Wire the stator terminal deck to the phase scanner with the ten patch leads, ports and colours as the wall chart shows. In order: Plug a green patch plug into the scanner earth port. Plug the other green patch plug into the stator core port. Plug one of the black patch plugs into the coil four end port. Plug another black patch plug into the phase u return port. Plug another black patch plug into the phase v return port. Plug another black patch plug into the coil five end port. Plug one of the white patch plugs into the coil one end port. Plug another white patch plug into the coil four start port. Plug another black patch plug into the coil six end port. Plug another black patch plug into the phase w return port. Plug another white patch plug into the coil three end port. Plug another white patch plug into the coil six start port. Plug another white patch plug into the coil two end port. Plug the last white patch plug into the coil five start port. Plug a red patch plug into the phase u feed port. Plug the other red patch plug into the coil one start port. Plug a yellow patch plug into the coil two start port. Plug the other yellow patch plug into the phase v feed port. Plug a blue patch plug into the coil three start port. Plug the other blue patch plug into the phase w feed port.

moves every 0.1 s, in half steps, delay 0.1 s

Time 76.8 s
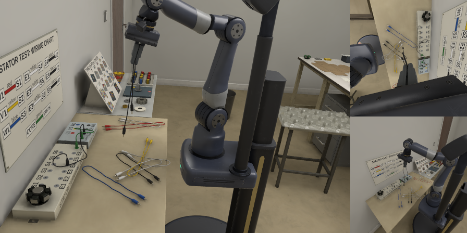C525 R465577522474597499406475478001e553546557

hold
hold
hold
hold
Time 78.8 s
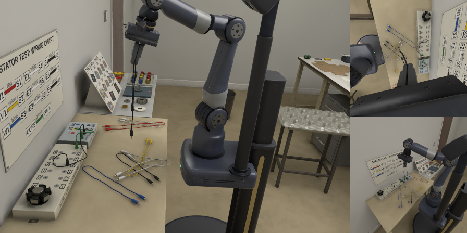C525 R465577522474597499406475478001e553546557

hold
hold
hold
hold
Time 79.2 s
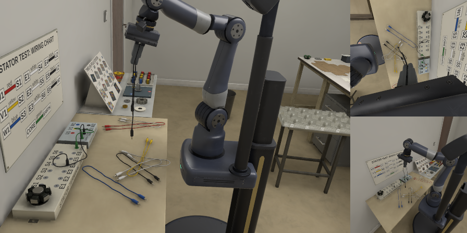C525 R465577522474597499406475478001e553546557

R492500516
R484502532
R473504550
R467504562500500498500
R459506576
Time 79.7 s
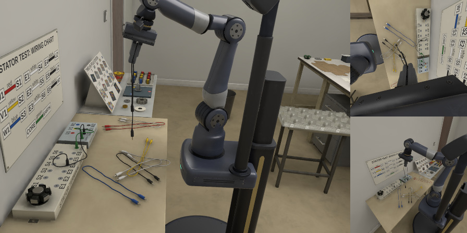C525 R462578527474597499406475478001e552546556

R455510586502498496500
R453514591502498494500
R451516593502500494500
R453522593502500494500
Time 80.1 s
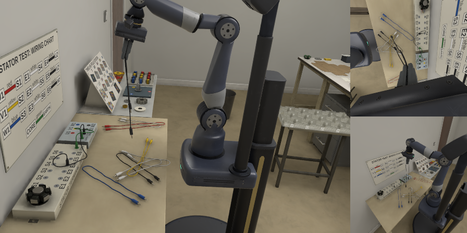C525 R452580546478597499405478477001e546546554

R455528590500498494500
R457538588500498494500
R461548584502498494500
R469560572502498494500
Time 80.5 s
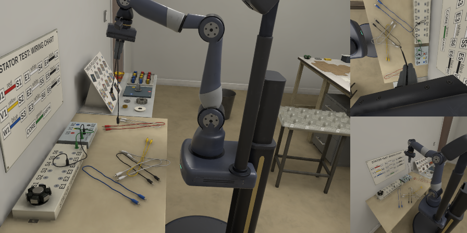C525 R442586566483598499404483476001e533546556

R479572558502498494500
R487580550502498494500
R495582548500498494500
R502586542500500494500
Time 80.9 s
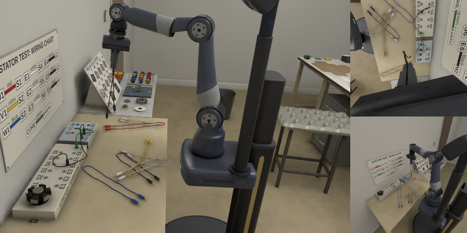C525 R436602580488599500404488474001e525548559

R510594536502500494500
R518594530502498494500
R524596526500498494500
R530596524500498494500
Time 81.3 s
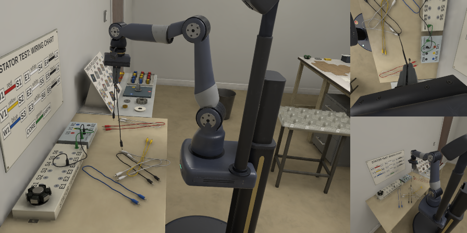C525 R437620588492600500404492474001e521549562

R536594524500498494500
R542592526
R546590529500498496500
R550586529
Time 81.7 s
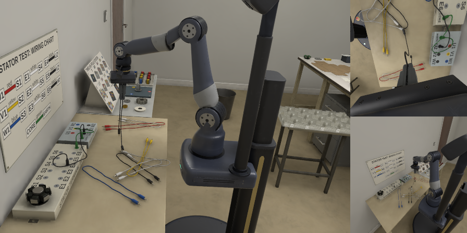C525 R445644594497600499404497472001e518551565

R554584529502500496500
R560578531
R564576535500500498500
R566572537
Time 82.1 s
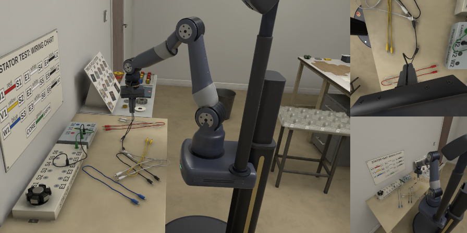C525 R457663601499600500404500472001e516552570

R568568539
R566564537
R564560537
R560556535
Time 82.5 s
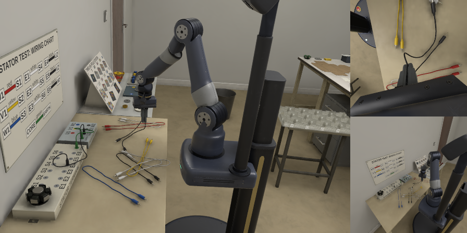C525 R471678609500600499404499472001e514554577

R554550531
R548544527
R540536522
R532530518
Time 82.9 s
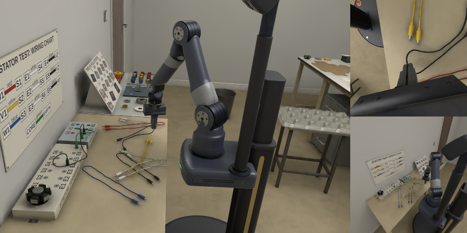C525 R483690616500600500404500472001e513558587

R526524514
R518520510
R514516506500500500524
hold
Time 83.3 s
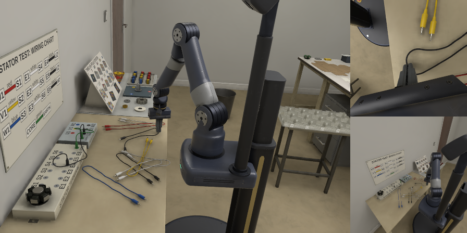C525 R489696620500600500404500472001e513561592

R502502500
R500500500
hold
hold
